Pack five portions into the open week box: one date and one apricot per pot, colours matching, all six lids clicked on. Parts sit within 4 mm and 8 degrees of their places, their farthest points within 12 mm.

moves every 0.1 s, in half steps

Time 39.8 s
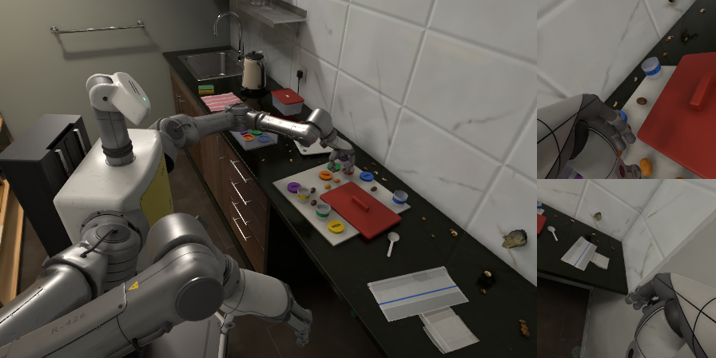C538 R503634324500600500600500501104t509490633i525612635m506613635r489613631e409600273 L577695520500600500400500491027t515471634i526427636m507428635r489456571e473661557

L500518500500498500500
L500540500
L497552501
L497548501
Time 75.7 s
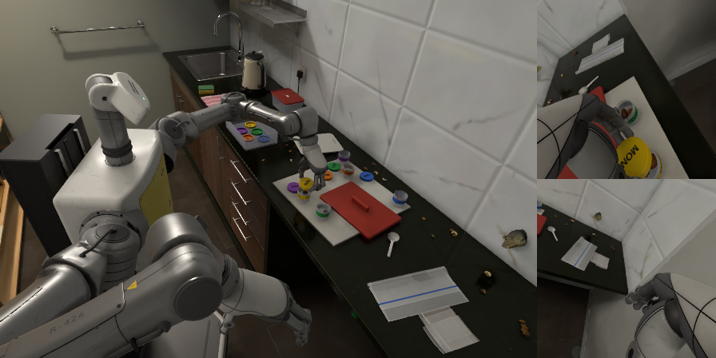C538 R503634324500600500600500501104t509490633i525612635m506613635r489613631e409600273 L542690492487598516437480575050t513485634i526419635m507418635r489453560e470652561

Lt500488499
Lt500488499
Lt500487498
L498500499t500487498
L497502495499500497500t500487498
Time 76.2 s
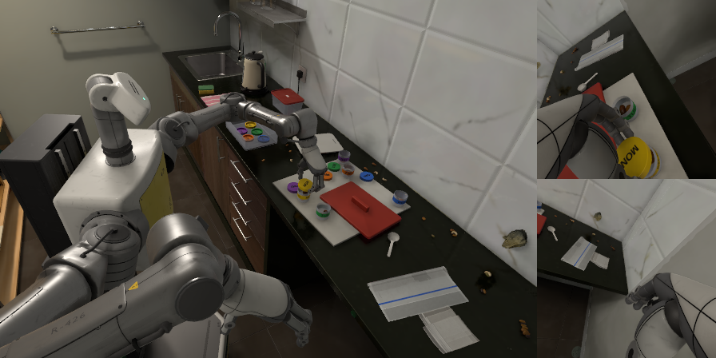C538 R503634324500600500600500501104t509490633i525612635m506613635r489613631e409600273 L542692492487598516437479575050t513485634i526419635m507418635r489453560e469652561

L498504493497500495500t500487499
L497508495t500487499
L498512499t500488499
L498512499t500487498m500506498
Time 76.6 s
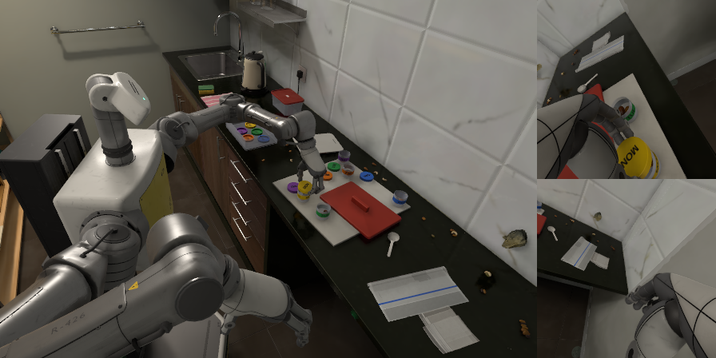C538 R503634324500600500600500501104t509490633i525612635m506613635r489613631e409600273 L542694491489598515436481575050t513485634i526419635m507418635r489453560e468654561

L497512501t500487498
L495508503t500487498
L494506506t500487499
L493502508494500494500t500487499
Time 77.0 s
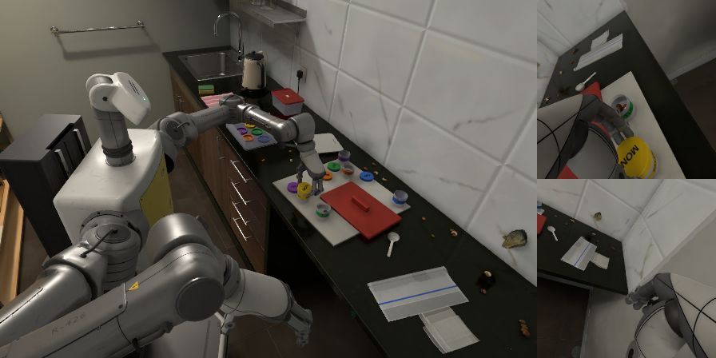C538 R503634324500600500600500501104t509490633i525612635m506613635r489613631e409600273 L541696492489598515436481575050t513485634i526419635m507418635r489453560e467655562

L491502508488500490500t500487499
L491500508485500487500t500487499e463498518
L494502506485500487500t500487499
L494504506485500487500t500487499
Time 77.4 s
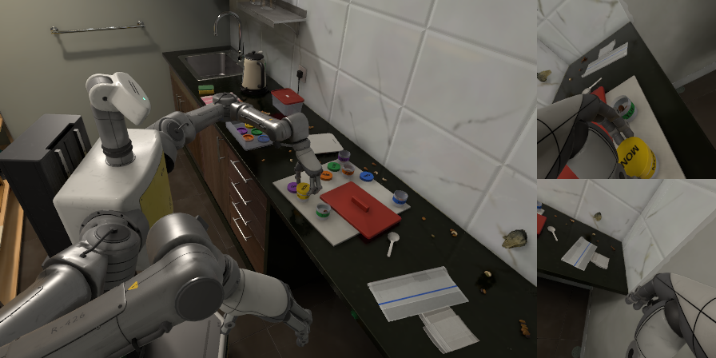C538 R503634324500600500600500501104t509490633i525612635m506613635r489613631e409600273 L540696493497600506435493576050t513485634i526419635m507418635r489453560e460655565

L494506505485500489500t500487498
L495504503490500493500t500487498
Lt500487498m500506499
Lt500487499
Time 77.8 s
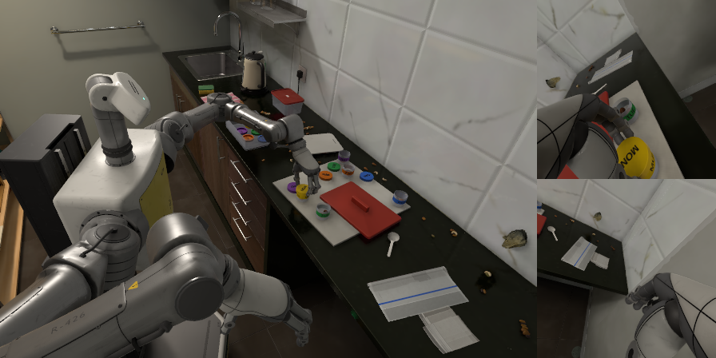C538 R503634324500600500600500501104t509490633i525612635m506613635r489613631e409600273 L540698493502600499435502576050t513485634i526419635m507418635r489453560e455656567

Lt500487499
Lt500485498i499507499m500507498
L499500502t501478496i499510498m499511497
L499502502t501483497i499508499m500508498
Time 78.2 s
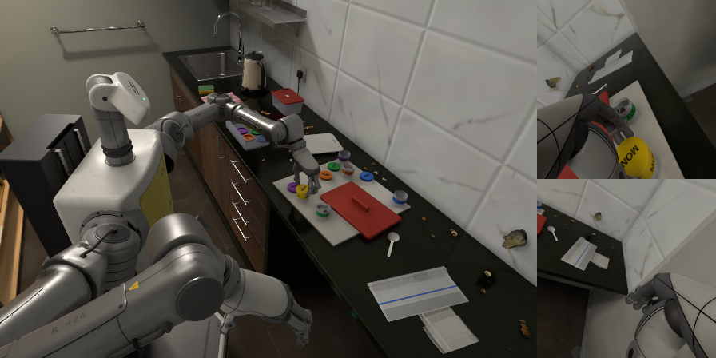C538 R503634324500600500600500501104t509490633i525612635m506613635r489613631e409600273 L540698493502600499435502576049t513484634i526419635m507418635r489453560e455656567

L498502499t500495500i500503500m500503500
Lt500501500i500499500m500499500
Lt500501500m500499500
Lt500501500i500499500m500499500
Lt500501500i500499500m500499500
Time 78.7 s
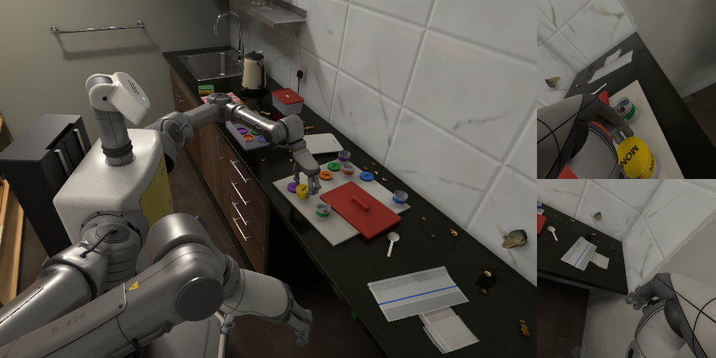C538 R503634324500600500600500501104t509490633i525612635m506613635r489613631e409600273 L540698493502600499435502576053t512487634i526417635m507417635r489453560e455656567

Lt500498500i500501500m500502500r500504511
Li499500500m500501500
Lt501489499i499505500m500505499r500502508
Lt501480497i499509499m500509498r500499499
L497500501t502475496i499512498m500511497r500500497
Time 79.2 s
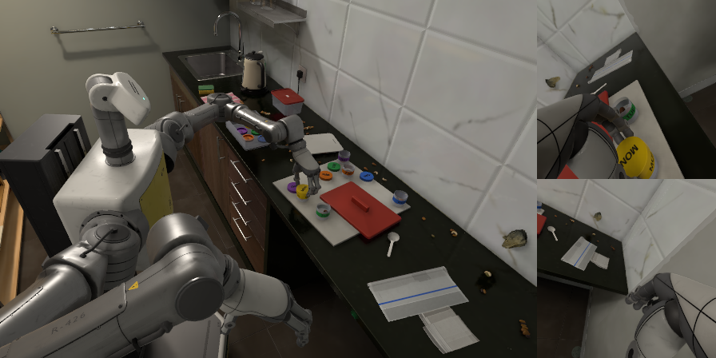C538 R503634324500600500600500501104t509490633i525612635m506613635r489613631e409600273 L540698493502600499435502576050t513484634i526418635m507418635r489456570e455656567

L497504501t501477496m499511497r500500497
L498510499t502476496i499513498m499513497r500500497
L498514499t501476496r500500497
L499518502t501476496r500499497
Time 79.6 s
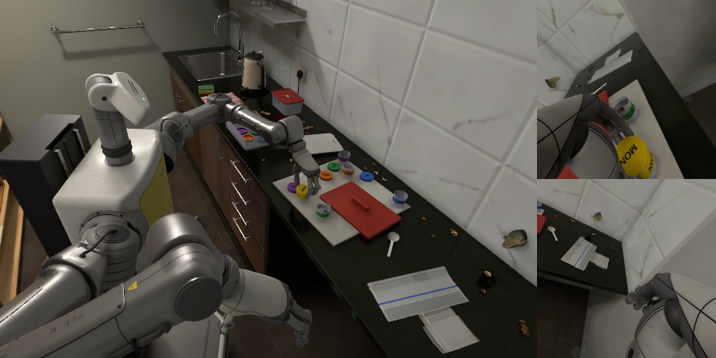C538 R503634324500600500600500501104t509490633i525612635m506613635r489613631e409600273 L540699493503600499435503576049t513484634i526420635m506419635r489456565e455656567

L499518502t501475495i498511498r500499497
Lt501475495r500499497
Lt501475495m500511497r500499497
Lt501475495
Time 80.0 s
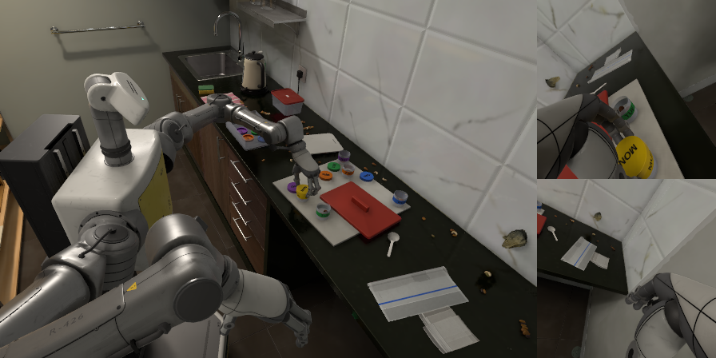C538 R503634324500600500600500501104t509490633i525612635m506613635r489613631e409600273 L540699493503600499435503576049t513484634i526420635m507419635r489455561e455657567

L497510501t501476496i499510498m500510498r500499499
L497486501500498500500t501479497i499508499m500509499r500499499
L496456507500494500500t501480498m500508499
L487426529500484500500t500482498i499507499
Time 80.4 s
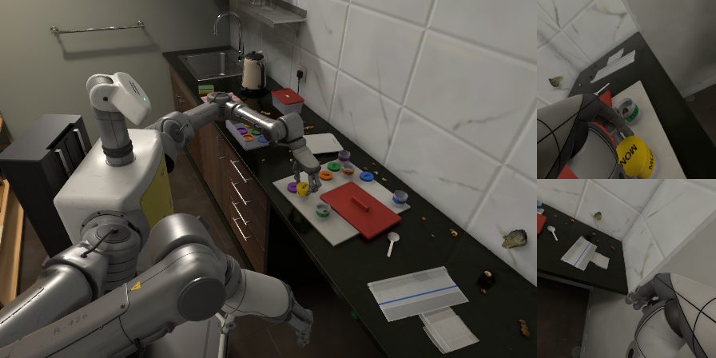C538 R503634324500600500600500501104t509490633i525612635m506613635r489613631e409600273 L540694494503600499433502574049t513484634i526419635m507418636r489454560e455655567

L474414557501472498500t500483498
L462432582501466498500t500484498m500508498
L457458600501466498500t500484498
L458482602500468500500t500484498
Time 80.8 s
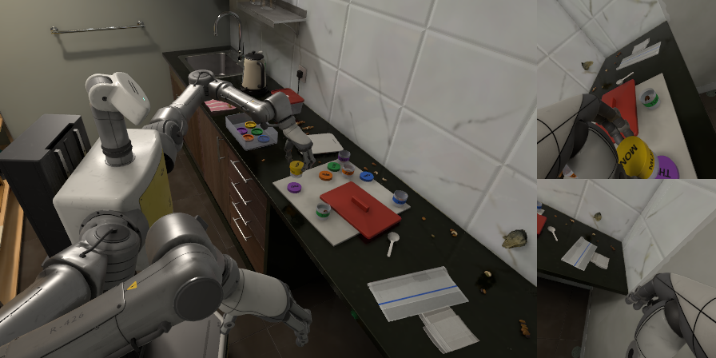C538 R503634324500600500600500501104t509490633i525612635m506613635r489613631e409600273 L533682512504600501418503556050t513484634i526419635m507418636r489454560e438636573

L460494594500470500500t500485498i499507499
L463498587501472498500t500485498e438294449
L463498587503472499500t500485498e463290424
L460494596503470499500t500485498m500507498
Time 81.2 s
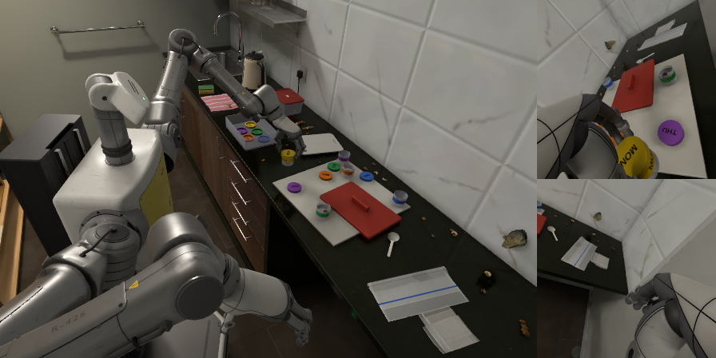C538 R503634324500600500600500501104t509490633i525612635m506613635r489613631e409600273 L525682530505600502408504539050t513484634i526419635m507418636r489454560e424597564

L457498604503468499500t500485498
L455498612501466498500t500485498
L452500613501466498500t500485498
L452500613501464496500t499485498
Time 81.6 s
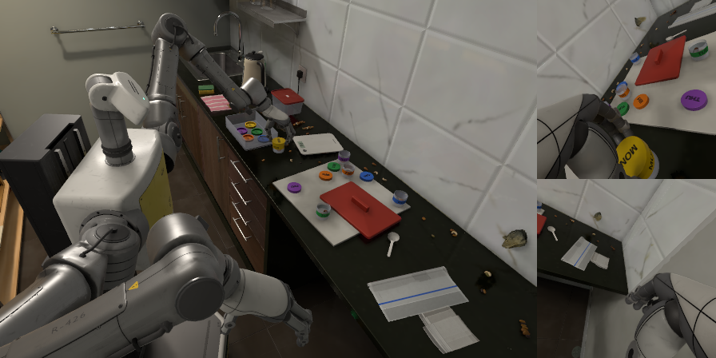C538 R503634324500600500600500501104t509490633i525612635m506613635r489613631e409600273 L516681553506600503401505516050t513484634i526419635m507418635r489454560e417583555

L453500611501464496500t499485498
L453500611501466498500t499485498
L455500612503466499500t499485498
L455500610503466499500t499485498
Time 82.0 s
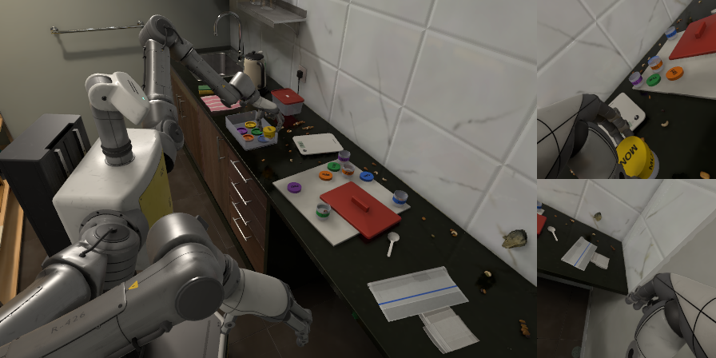C538 R503634324500600500600500501104t509490633i525612635m506613635r489613631e409600273 L506682575507600505401508491050t513484634i526419635m507418635r489454560e407585555

L455500610501466496500t499485498
L455498612501464496500t499485498
L455498612501464496500t499485498
L455498612501466498500t499485498
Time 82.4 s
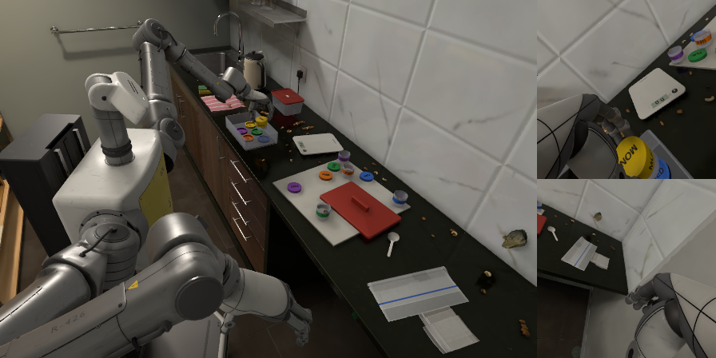C538 R503634324500600500600500501104t509490633i525612635m506613635r489613631e409600273 L497682598509599506406510467050t513484634i526419635m507418635r489454560e401588556

L455498612499466497500t499485498
L455498610499464496500t499485498
L455500610501464496500t499485498
L457502604501468496500t499485498
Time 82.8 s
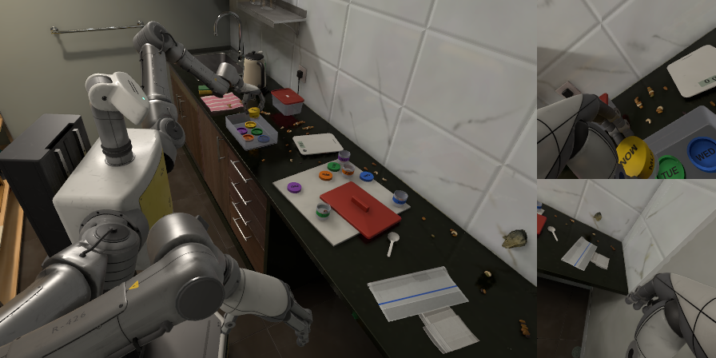C538 R503634324500600500600500501104t509490633i525612635m506613635r489613631e409600273 L487682621510599508418512445050t513484634i526419635m507418635r489454560e401591558

L468506584501474496500t499485498
L478506558501480498500t499485498
L489502528t499485498
L495498509502496501500t499485498
